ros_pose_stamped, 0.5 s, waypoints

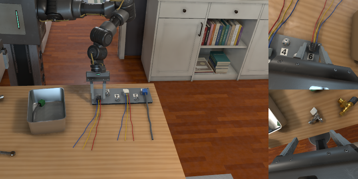R 455 38 182, 0 0 -100, 0 -100 0, 110. L 474 504 37, 50 4 -87, 8 -100 0, 44. Camera 1601 541 913, -80 9 -59, 6 100 8
right_pose: {position: {x: 0.4550, y: 0.0382, z: 0.1822}, orientation: {x: 1.000, y: 0.000, z: 0.000, w: 0.001}}
right_gripper: {position: 0.1100}
left_pose: {position: {x: 0.4738, y: 0.5039, z: 0.0369}, orientation: {x: -0.965, y: -0.040, z: -0.259, w: 0.012}}
left_gripper: {position: 0.0436}

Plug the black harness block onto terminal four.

right_pose: {position: {x: 0.4552, y: 0.0383, z: 0.1821}, orientation: {x: 1.000, y: 0.000, z: 0.000, w: 0.000}}
left_pose: {position: {x: 0.4733, y: 0.5041, z: 0.0320}, orientation: {x: -0.965, y: -0.040, z: -0.259, w: 0.012}}
left_gripper: {position: 0.0036}
